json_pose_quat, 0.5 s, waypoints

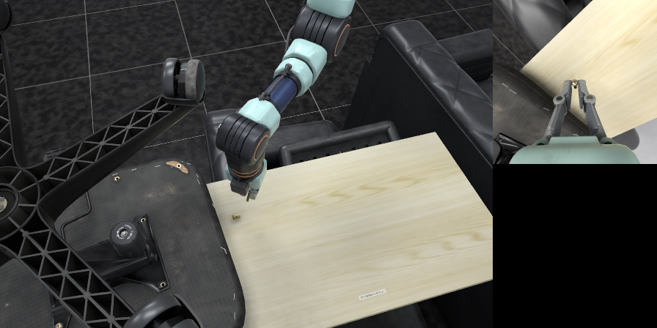R 203 323 95, -5 -13 -99, -93 36 0, 11. Base. Camera 213 749 852, 0 -55 -84, -100 1 0
{"arm": {"position": [0.203, 0.323, 0.095], "rotation": [0.057, 0.565, -0.823, 0.037], "gripper": 0.011}, "base": [0.000, 0.000, 0.000]}

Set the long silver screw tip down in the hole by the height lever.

{"arm": {"position": [0.259, 0.339, 0.123], "rotation": [0.105, 0.846, -0.489, 0.185], "gripper": 0.000}}
